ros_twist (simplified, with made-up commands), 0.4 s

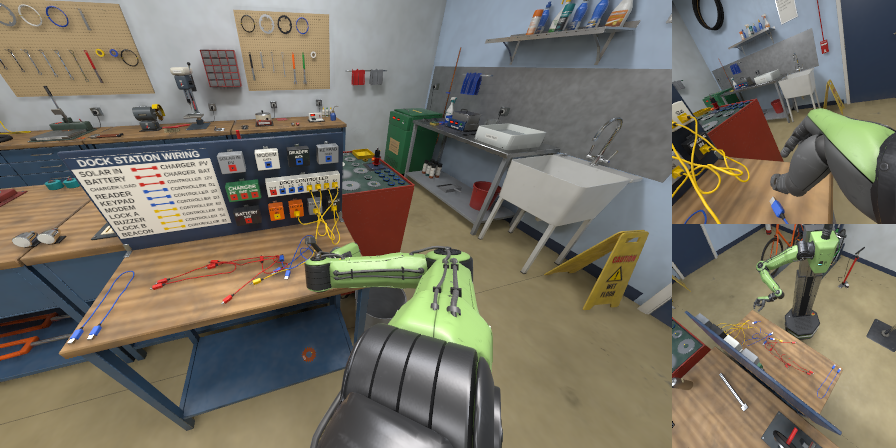R 360 -567 144, 56 -57 -60, -66 -75 10, 16, tips 15 25 124, 15 69 125, 6 44 74, -10 40 66. Base. Head -60 36. Camera 94 -76 647, 41 -70 -58, -86 -50 0

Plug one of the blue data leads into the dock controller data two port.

twist: {linear: {x: 0.000, y: 0.000, z: -0.100}, angular: {x: 0.00, y: 0.00, z: 0.00}}
gripper: {position: 0.015}
thumb: {thumb_x: 0.000, thumb_y: 0.000, thumb_z: 0.000}
index: {index_x: 0.000, index_y: 0.000, index_z: 0.000}
middle: {middle_x: 0.000, middle_y: 0.000, middle_z: 0.000}
ring: {ring_x: 0.000, ring_y: 0.000, ring_z: 0.000}
cmd_vel: {linear: {x: 0.000, y: 0.000}, angular: {z: 0.000}}
head: {pan: 0.00, tilt: 0.00}
